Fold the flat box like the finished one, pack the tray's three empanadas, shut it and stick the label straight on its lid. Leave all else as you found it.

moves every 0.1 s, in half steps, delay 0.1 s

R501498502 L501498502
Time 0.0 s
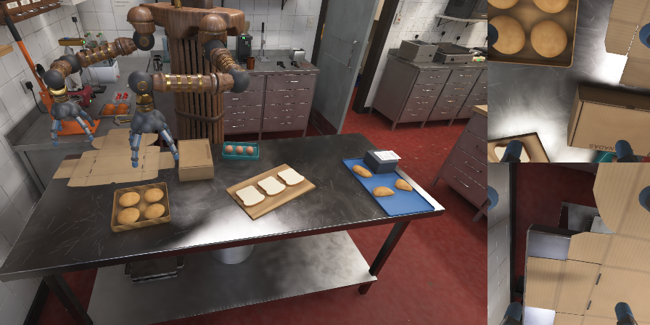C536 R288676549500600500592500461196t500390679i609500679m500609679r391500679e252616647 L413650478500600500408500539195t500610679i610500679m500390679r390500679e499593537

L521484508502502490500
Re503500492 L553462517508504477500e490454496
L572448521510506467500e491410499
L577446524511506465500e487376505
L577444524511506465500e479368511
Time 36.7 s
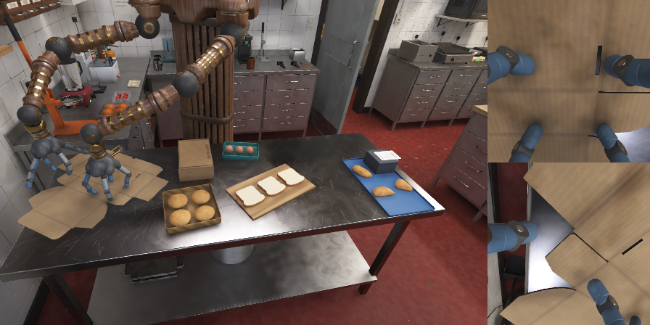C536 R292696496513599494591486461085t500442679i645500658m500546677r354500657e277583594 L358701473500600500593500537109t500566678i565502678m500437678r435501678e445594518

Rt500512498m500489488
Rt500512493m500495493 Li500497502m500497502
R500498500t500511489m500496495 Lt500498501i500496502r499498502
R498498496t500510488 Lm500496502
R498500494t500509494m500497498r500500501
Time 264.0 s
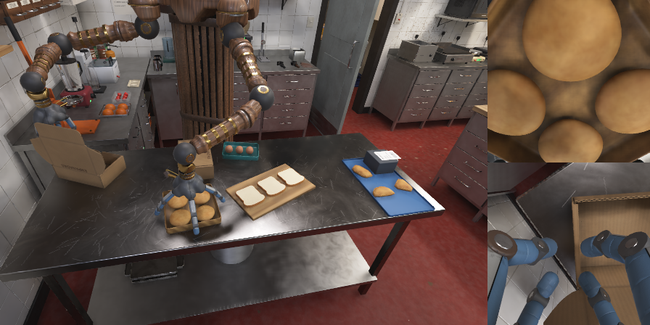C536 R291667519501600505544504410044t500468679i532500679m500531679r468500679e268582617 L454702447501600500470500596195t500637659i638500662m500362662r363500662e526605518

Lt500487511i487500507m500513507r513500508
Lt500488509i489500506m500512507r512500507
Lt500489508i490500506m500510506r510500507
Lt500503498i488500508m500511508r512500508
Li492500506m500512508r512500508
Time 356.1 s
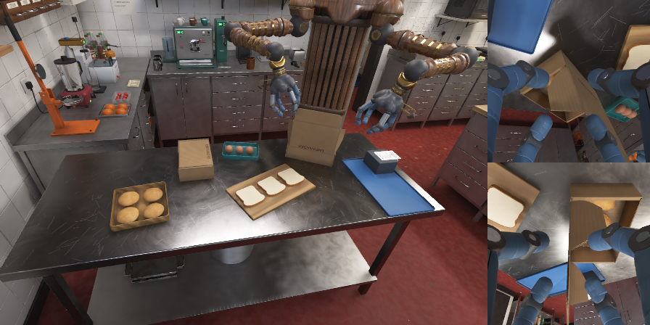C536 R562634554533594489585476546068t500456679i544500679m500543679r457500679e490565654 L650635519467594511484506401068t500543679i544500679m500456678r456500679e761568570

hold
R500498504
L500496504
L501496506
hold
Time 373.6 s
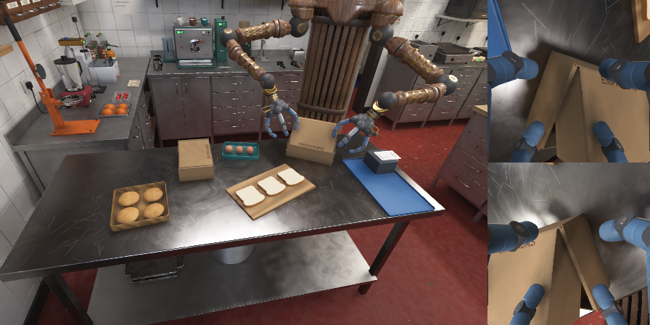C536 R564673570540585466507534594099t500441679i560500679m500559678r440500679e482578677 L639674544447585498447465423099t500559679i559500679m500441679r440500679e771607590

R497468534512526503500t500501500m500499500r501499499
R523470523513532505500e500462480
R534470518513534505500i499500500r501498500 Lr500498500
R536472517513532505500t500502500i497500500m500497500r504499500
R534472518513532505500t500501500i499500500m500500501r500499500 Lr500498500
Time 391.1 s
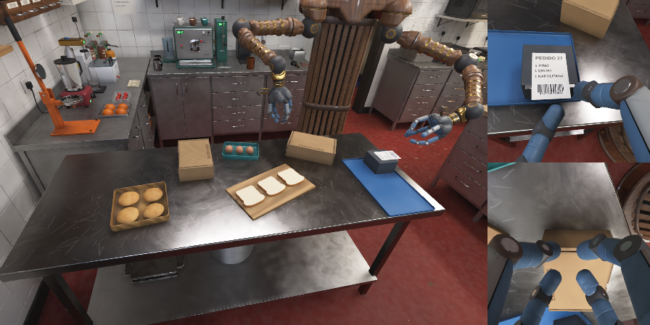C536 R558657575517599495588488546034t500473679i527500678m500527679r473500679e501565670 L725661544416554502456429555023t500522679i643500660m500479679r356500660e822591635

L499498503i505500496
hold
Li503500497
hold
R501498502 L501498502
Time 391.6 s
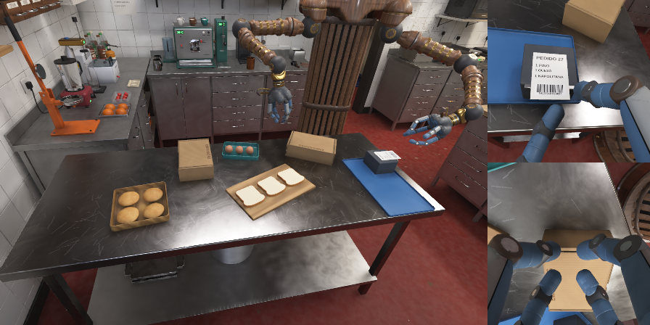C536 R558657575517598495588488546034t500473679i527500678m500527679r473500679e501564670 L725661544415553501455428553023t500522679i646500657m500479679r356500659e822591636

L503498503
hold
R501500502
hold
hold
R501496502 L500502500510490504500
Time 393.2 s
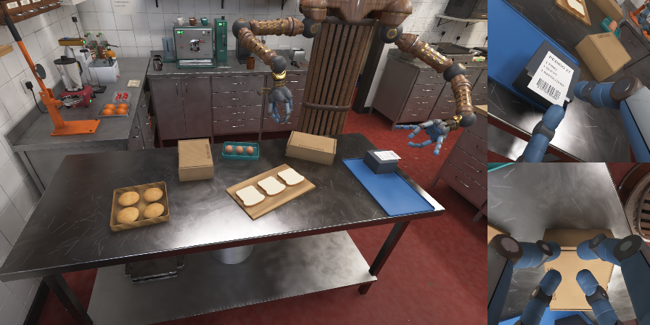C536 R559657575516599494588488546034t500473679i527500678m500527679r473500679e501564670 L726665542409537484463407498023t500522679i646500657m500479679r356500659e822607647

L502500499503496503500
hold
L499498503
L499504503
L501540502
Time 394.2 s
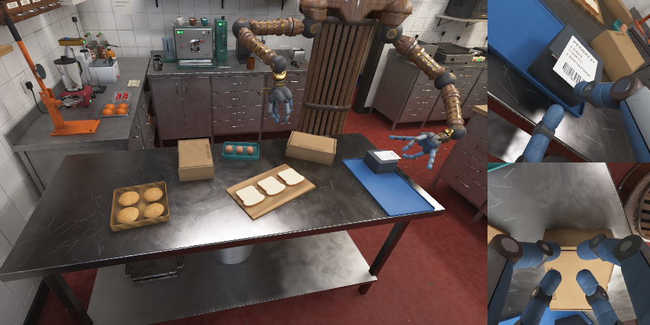C536 R559656575516599494588488546034t500473679i527500678m500527679r473500679e501564670 L724684540409536482465407493023t500522679i646500657m500479679r356500659e815621648

L461502495e485506480
L462498497e488502481
L465498495e490502481
L470498495e488504481
L482498499e491504489
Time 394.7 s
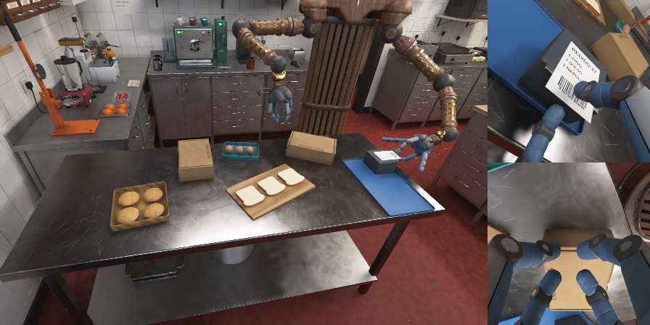C536 R559657575516599494588488546034t500473679i527500678m500527679r473500679e501564670 L713685538409537481464407493023t500522679i646500657m500479679r356500659e811623644

Le495502493
hold
L501498502t500497500m500503500r498500498
Lt500494500m500505500
Lm500505500
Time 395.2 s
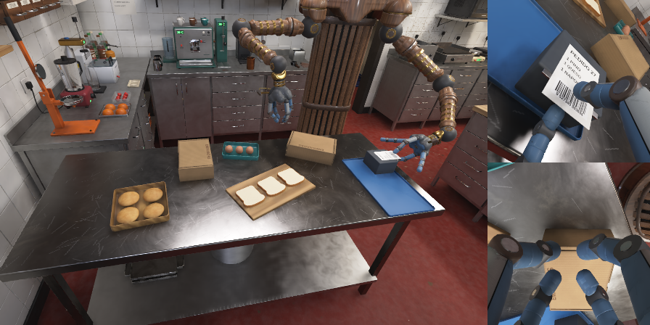C536 R559656575516599494588488546034t500473679i527500678m500527679r473500679e501564670 L712685538409537481464407493021t500520679i646500657m500480679r356500660e810623643

Lt500494500m500505500
Lt500494500m500505500
Lt500494500m500506500
Lt500494500m500506500
Lt500494499m500506499
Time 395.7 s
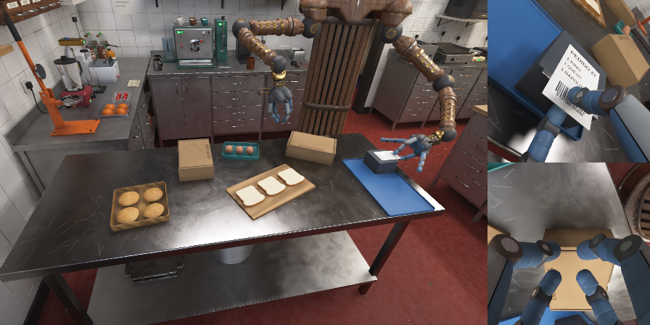C536 R559657575516599494588488546034t500473679i527500678m500527679r473500679e501564670 L712685537409537481464407493004t500511679i646500657m500487679r357500660e810623643

Lt500497499
Lt500496497i498500502m500506496r498500498
Lt500494496i493500506m500510494r502500502
Lr507500506
Lt500493496i492500506r509500507
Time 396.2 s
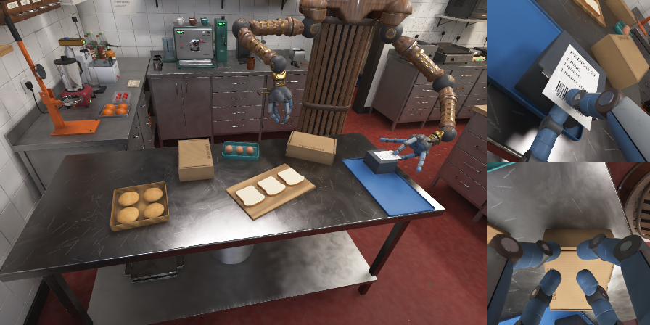C536 R559657575516599494588488546034t500473679i527500678m500527679r473500679e501564670 L712685537409536481464407493000t500508679i642500661m500491678r359500662e810623643

Li492500506m500508496r509500506
Li492500506r507500505
L501492502i492500505r506500504
L499480503i492500505r508500505
L496470502i492500505r505500503
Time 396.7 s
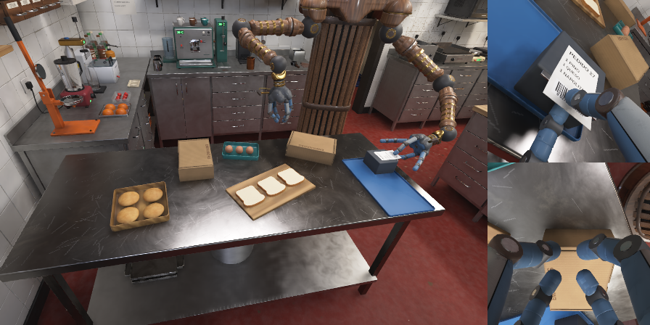C536 R559657575516599494588488546034t500473679i527500678m500527679r473500679e501564670 L712684537409536481464407493000t500508679i630500669m500492678r370500670e810623643

L494466501i492500505r504500502
L489462500i491500505r503500502e506480489
L487462499e507478486
L484460498r503500501e504480485
L482458499i497500501r501500500e504480485
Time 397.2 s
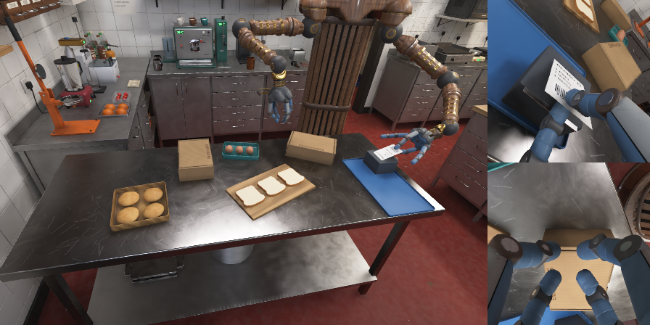C536 R559657575516599494588488546034t500473679i527500678m500527679r473500679e501564670 L709675537409537481464407493000t500508679i619500676m500492678r377500674e813617642

L485448500500500500500e511468485
L488436503500498496500i497500501r503500501
L477434512497494499500
L452446525493486509500
L431464536490478517500r504500502
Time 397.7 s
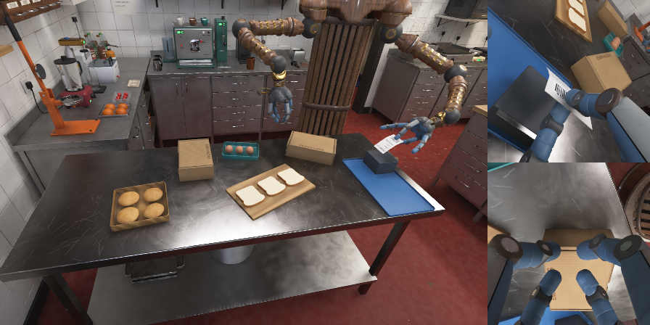C536 R559657575516599494588488546034t500473679i527500678m500527679r473500679e501564670 L703660538410537477464407493000t500508679i616500677m500492678r381500676e818607640

L420476541490476522500e490556543
L416480542489474524500
L415482541489474524500
L411484542488474523500
L408486544489472520500
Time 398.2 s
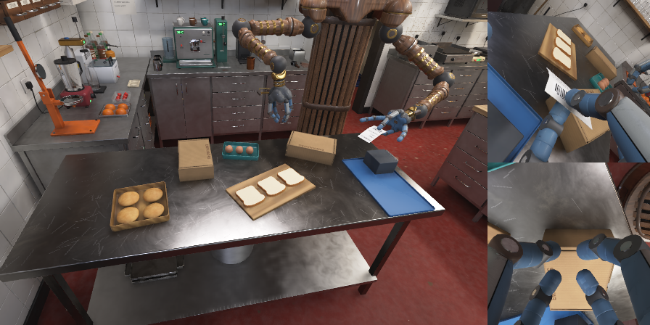C536 R559657575516599494588488546034t500473679i527500678m500527679r473500679e501564670 L680653547413515453485401496000t500508679i615500677m500492678r384500677e816621652

L404488545494472518500e458546488
L404492545500472511500e457526455
L408498544504472505500e449518432
L413506541508472499500
L415508541513472495500
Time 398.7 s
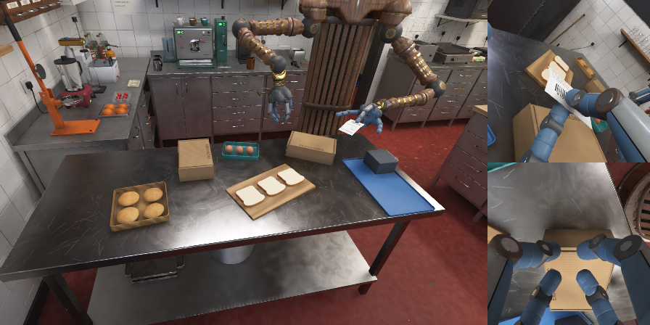C536 R558657575516599494588488546034t500473679i527500678m500527679r473500679e501564670 L654650558427506431496400495000t500508679i615500677m500492678r385500677e804633645

L417512540518474490500
L419516539521476487500
L424520537524476485500
L429518532524478485500
L435518530523480483500e369552484
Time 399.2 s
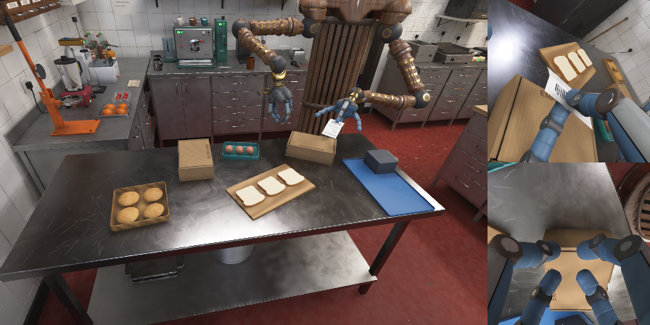C536 R558657575516599494588488546034t500473679i527500678m500527679r473500679e501564670 L632656568447527420489404475000t500508679i615500677m500492678r385500677e776644629

L438516529522480484500e369546493
L446514525519482488500e378548519
L455512521516484491500e392550542
L458510520514486492500e398544546
L460524519513488490500e402542557
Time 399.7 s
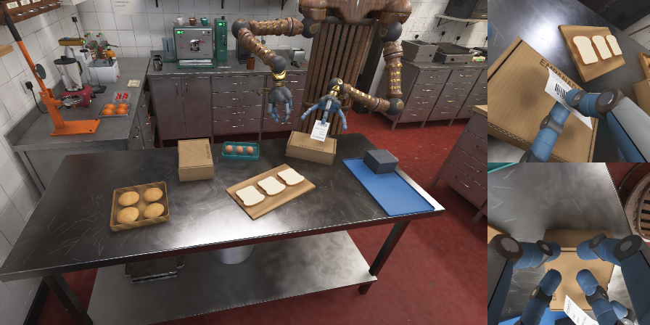C536 R558657575516599494588488546034t500473679i527500678m500527679r473500679e501564670 L616661575465549420483413454000t500508679i615500677m500492678r385500677e743658632

L462548518512488493500e412540574
L473550514508490494500e438530563
L490528507e471512530
Le494502507
hold
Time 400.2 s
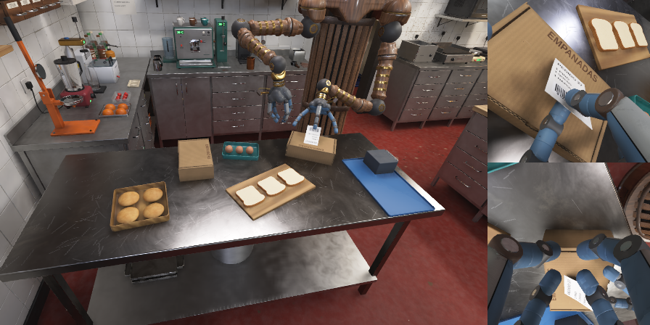C536 R558657575516598494588488546034t500473679i527500678m500527679r473500679e501564670 L609671578475558422481418446000t500508679i615500677m500492678r385500677e724667647

hold
hold
L501496502500500500500
hold
L502498499
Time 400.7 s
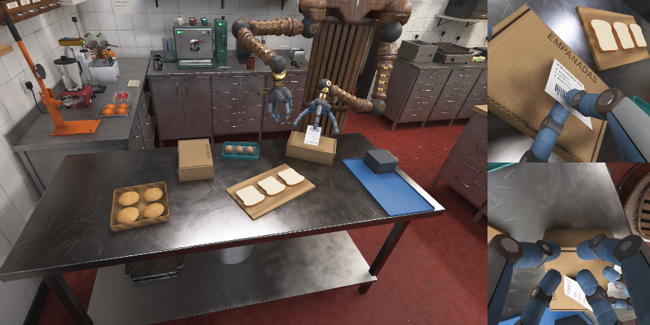C536 R558657575516599494588488546034t500473679i527500678m500527679r473500679e501564670 L609671578475557422482418446000t500508679i615500677m500492678r385500677e724667647

hold
hold
hold
R539512490 L504506505
R578524478501500502500 L504514505
R594530471502500504500e533516419 L503516503
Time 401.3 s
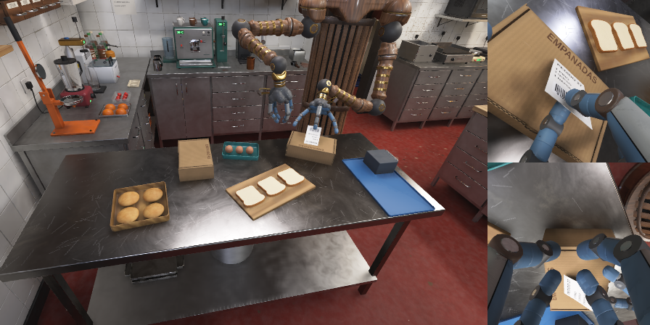C536 R561658574516598494588488545034t500473679i527500678m500527679r473500679e502565667 L609671578475557422482418446000t500508679i615500677m500492678r385500677e724667648

R592530472502500504500e537516419 L505516502
R589530473502500504500e541522422 L504516505
R587532476501500506500e546518419 L503516507
R586536477503500512500 L502514506
R586538477504500516500 L502512504
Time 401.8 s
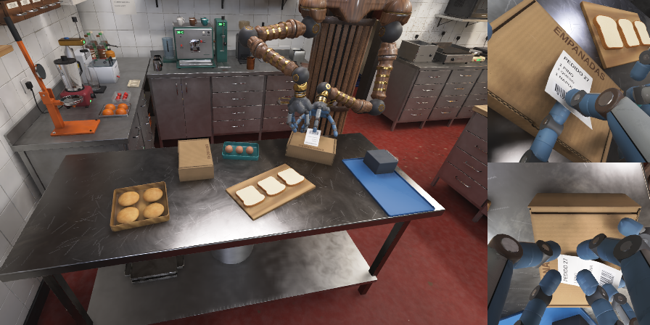C536 R586667565512599496589491545034t500473679i527500678m500527679r473500679e512570645 L610676578475557422482418446000t500508679i615500677m500492678r385500677e725668651

R578542480504500516500 L503512501
R562544482503500512500e565520429 L503510501
R536540493501500506500 L503506503
R513534501499500503500
R502526504
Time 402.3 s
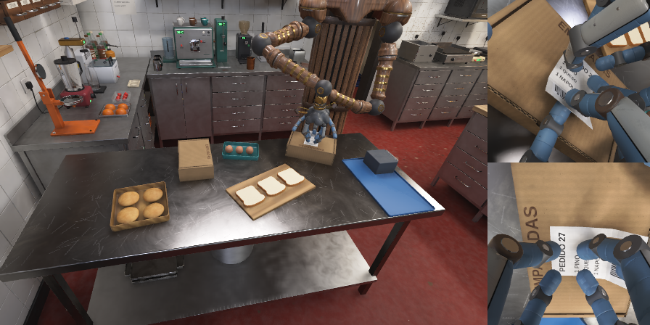C536 R603679560500600501589499545034t500473679i527500678m500527679r473500679e529575625 L610679578475557422482418446000t500508679i615500677m500492678r385500677e725669653

R499518503
R502512504
R502512504t500498501i501500501 L503498501
Rm499501501
Rr499499501
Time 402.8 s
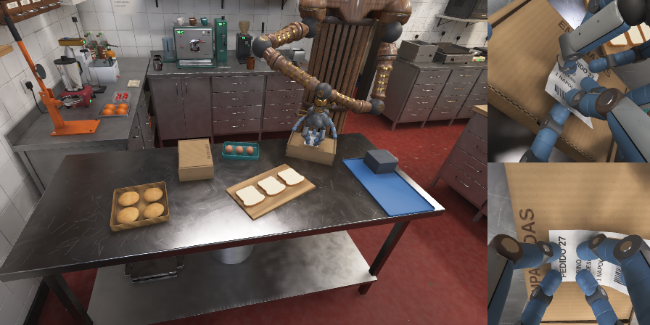C536 R603682560500600500589500545032t500475678i526500678m500526678r474501678e529577625 L610680579475557422482418446000t500508679i615500677m500492679r385500677e725669653

Rt500497501i501501502m499502502 Lt500495497m499505497
Lt500498499m500502499
Ri502501502 Lt500501500m500499500
Rm500503502r498499501 Lt500502500m500499500
Rt500497502 Lt500503500m500499499
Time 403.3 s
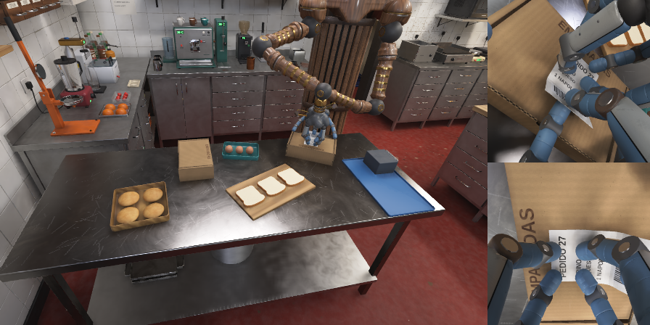C536 R603682560500600500589500545032t500474678i525500679m500525679r474500678e529577625 L610680579475557422482418446000t500508679i615500677m500490679r385500677e725669653

Ri503501501m499504501 Lt500503500m500499499
Rt500496502 Lt500506500i506500497m500496499r494500497
Rr497498501 Lt500506500i516500491m500494499r483500491
Ri504501501m499504501 Li520500488m500494499r481500489
Rt500495502i504501502m499504502 Li520500488r484500490
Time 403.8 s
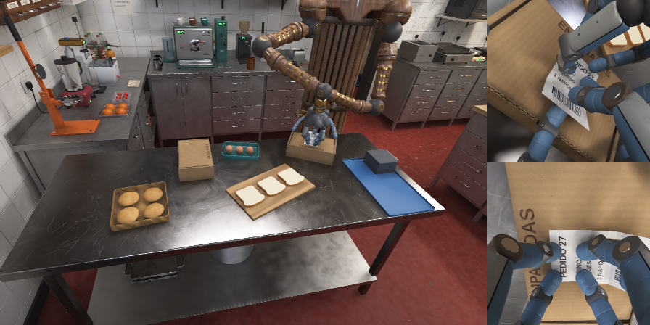C536 R603682560500600499589500545032t500475678i526500678m500526678r474501678e529577625 L610679579475557422482418446010t500514678i621500674m500484679r378500675e725669653

Li516500489r486500490
Rr497498502 Li510500492r488500491
Rt500494503i505501502m499505502 L502500506r492500493
L506500515i504500496e507502506
L508498525r497500497
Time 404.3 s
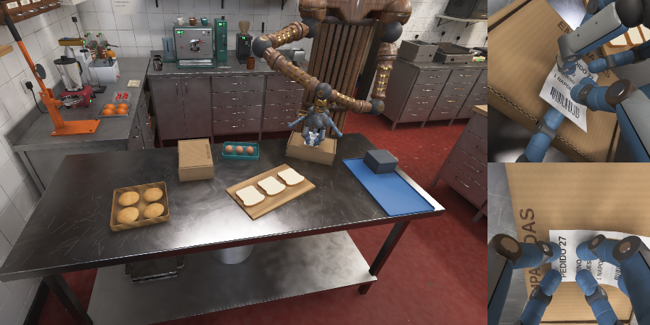C536 R603682560500600500589500545032t500474678i526500678m500526678r474500678e529577625 L610679579475557422482418446015t500516678i642500661m500482678r357500660e725669653

Rt500494503i505501503m499505503 L511498530i505500496m500501500r497500497
Rr496499502 L512498538500502500500i505500496
Rt500493503r495499502 L515498546498502501500e513510531
Ri503498502r495499502 L516500554498500501500i501500499m501503498r497500497e519506524
Ri502496501r497500501 L516508552496500502500i501500499
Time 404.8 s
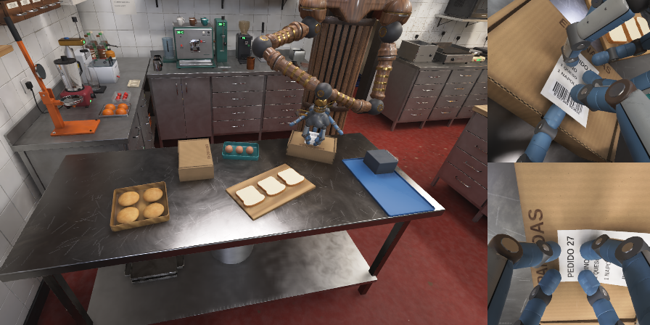C536 R604682561500600500589499545036t500473679i529503680m501529680r473499679e529577625 L612680585474556421482417447016t500516678i645500658m500481680r359500662e728671659

Ri501496501m498501500 L513526536494498502500r497500497
L509544520494498502500i502500498r497500497
Ri501495500m498501500 L506554508496500500500r497500497
Rm499500500r498501501 L503556503496500500500r493500494
Ri500495500 L500550500496500502500
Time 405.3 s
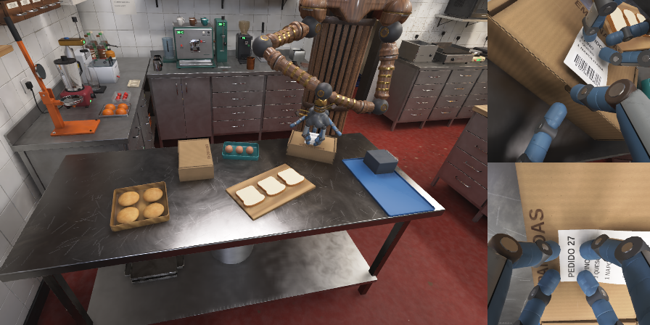C536 R604682561500600500589500545037t500473679i528502680m500529680r473499679e530577625 L615688594473551419483414451014t500516678i644500659m500483679r361500664e735670659

Rm499499500r498501501 L497534493i503500497r492500493
R500512504 L492526477t500493498r497500497
R503514516t500496502m500499500 L491524473t500491497
R506514530i499502500 Lt500489496
R511514541t500500501r501504500 L497520484t500488496
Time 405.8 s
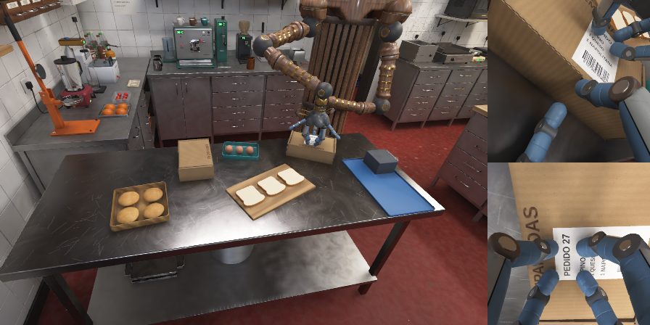C536 R604682561499600498589501545040t500469680i528497680m499528679r470497680e529577625 L614692593472547416486412455021t500523681i644500660m500483679r354500658e737670658

R513516551t500504499i499502499r504506499 Lt500487495
R514516557t500508498r506507498e491508510
R517516565t500513496r508513497e491508510 Lt500488495
R515514555t500512496i500501500r508512497 L499524483t500488495
R509512537t500508498m501500500r505507498 Lt500487495
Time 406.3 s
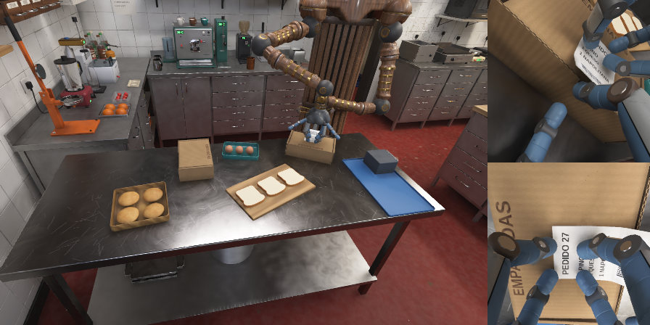C536 R607682570498600497589503546038t500470680i527499679m500527679r471498680e527576627 L614692593472546416486411456018t500520680i644500660m500483679r354500657e737670657

R505510522t500505498r505507498 Lt500486494
Lt500485494
Rr505506498 Lt500485494
Rt500500499m499500500 Lt500484493
L500524485t500484493
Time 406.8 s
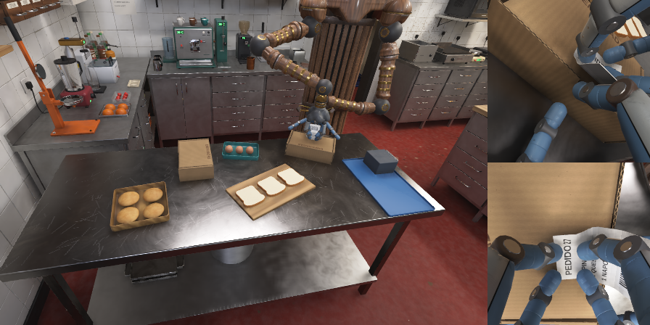C536 R608683575500600499589500545031t500476678i526500678m501527679r473500679e526577628 L614692593472546416486411456017t500520680i644500660m500483679r354500657e737670658

Rt500499500i501499501m498500500 L501518491
L504510498t500483492
Rt500498501r504505499 L504504505
L507496512t500485491m500498500
Rt500497502m498501501 L513490529504500498500
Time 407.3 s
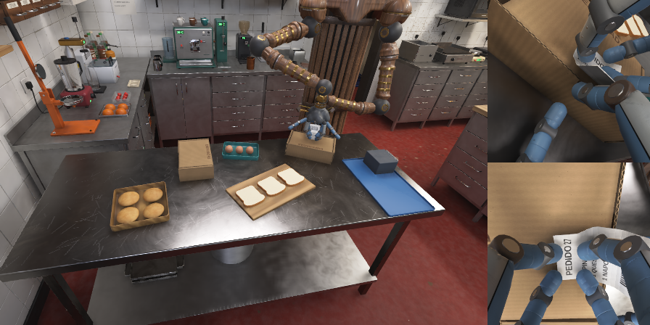C536 R608683575501600500590500545031t500476677i527501678m501526678r474501678e526577628 L614691593472548417485412455016t500518681i644500660m500483679r354500657e737670658

Rt500497501r503503499 L517482545500500500500t500487491
R501508502 L519476555498500501500t500491492m500498500
Rt500496502i501496502r500499500 L519474555496500502500t500501498
Rt500496502 L517476545496500500500t500514506m500497500
Rt500496502m498502502r499499500 L515478541t500514507
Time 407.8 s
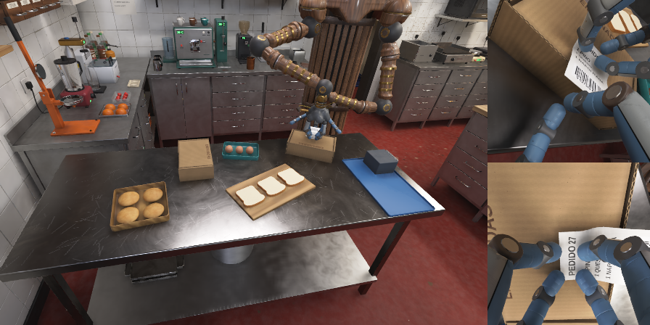C536 R609683576500600500589500545031t500475678i526501678m500525678r476503678e526577628 L618687604472547416485412456007t500507672i644500660m500481678r354500657e740669656

Ri502497502m498503502r499499500 L511488526498498501500t500510505
Rt500496502i503497502
Rt500495502m499504502r499498500 L501498502500500500500
Ri504497501m499505502r498498500
hold
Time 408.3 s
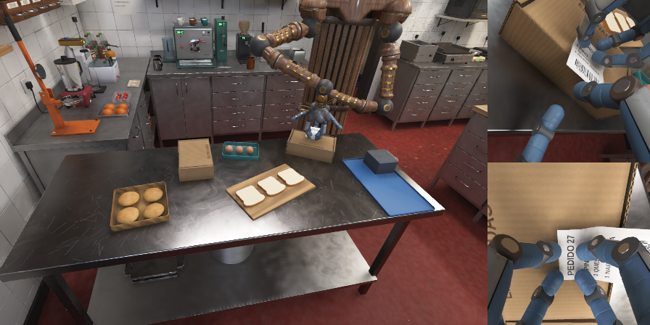C536 R609683576500600500589500545031t500474678i525500679m500524678r475502678e526577628 L620684609472545415485411457023t500521679i644500660m500478679r354500657e741669656

Ri505497501r498498500 L499500498
Ri505497502m499506503r498497501 L488496481496496502500e482504508
Rt500494503r498498501 L477492466494494502500
Rm500506503 L479494466496496502500
Rt500493503i505498502r497498501 L487498469
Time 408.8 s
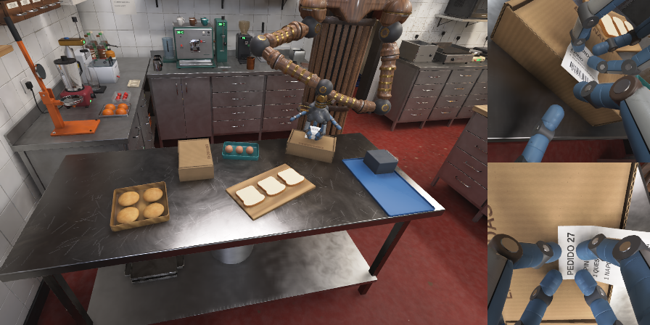C536 R609683576500600500589500545031t500475678i526499678m499525678r474501678e526577628 L617683605474543414487410459023t500521679i644500660m500478679r354500657e737670658

Rm500507503 L490500467498500501500
L492500471
Rr497498501 L496500484
Rt500492503i505499502m501507502 L500500496
hold
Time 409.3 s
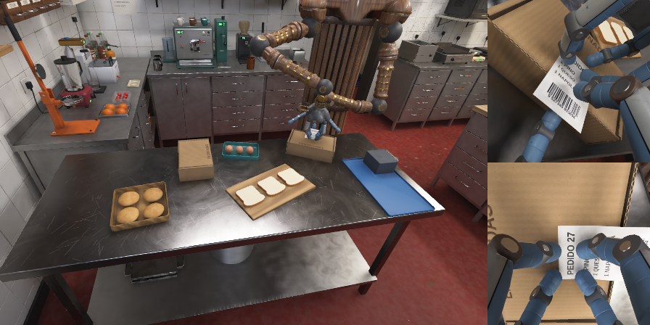C536 R609683575500600500589500545032t500474678i527499679m499526679r474500678e526577628 L613683598475543413487410459023t500521679i644500660m500478679r354500657e734671661

Ri504500502m501507502 Lt500497500i502500498m500502500
Rt500493503r498499501 Lt500495500m500504500
Rm500504502 Lt500495500m500505500
Lt500495500m500505500
Rr498500501 Lt500495500m500505500
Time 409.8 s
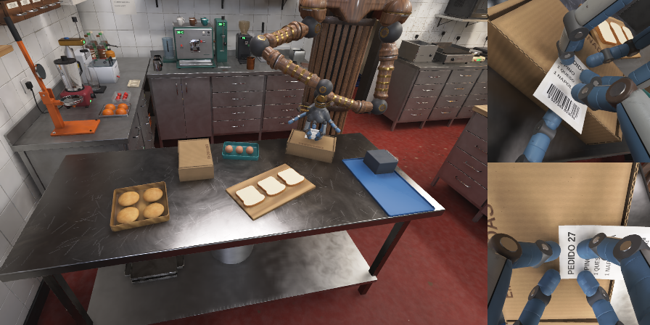C536 R609682575500600500589500545036t500473679i527499679m500529679r473499679e526577628 L614683597474542413488409459016t500517679i643500660m500481679r354500657e734671661

Rt500493503i503500502m500503502 Lt500495500m500505500
Ri503501502r499501501 Lt500495500m500505500
Rm500502502 Lt500495500m500505500
Rr499501501 Lt500495500m500506500
Rt500494503 Lm500506500
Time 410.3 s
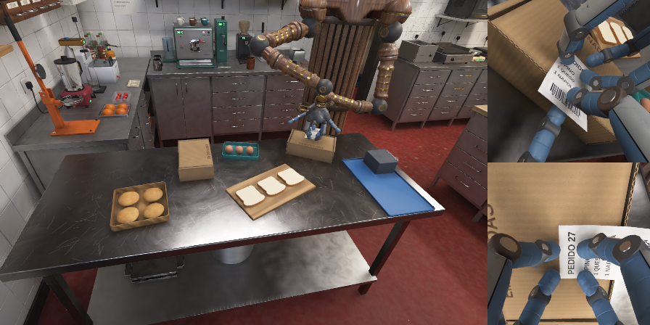C536 R609682575500600500589500545037t500473679i527499679m500529680r473499679e526577628 L614683597474542413488409459002t500510679i643500661m500488679r354500657e734671661

Rm500501501 Lt500497499m500504498r501500501
Ri502501501r499502501 Lt500494496i500500499m500508494r505500505
Rt500495503 Lt500493495i495500504m500509493r507500506
Lt500493496i492500506m500511494r508500506
Ri501501500m501500500r500502500 Li493500505r508500506
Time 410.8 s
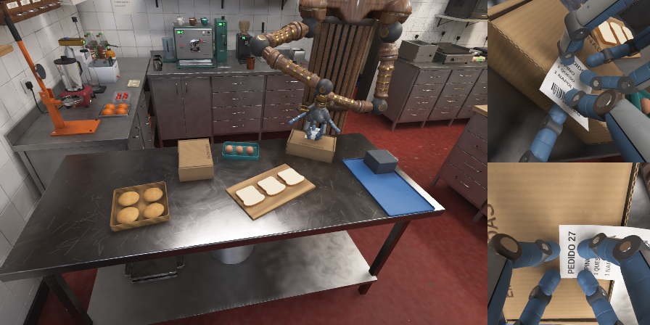C536 R609682575500600500589500545037t500473679i528500680m500529680r473499679e526577628 L614683597474542413488409459000t500507679i639500664m500490679r358500661e734671661

Rt500495502i501501500m500499500 Li496500503r508500506
Rm500499499 Li499500500r508500505
R501504506i500501500m500498499 Li501500499r508500505
R504494514i499500500 Lr508500505
R507482521t500496501i499500499r500499499 Li503500498r508500505
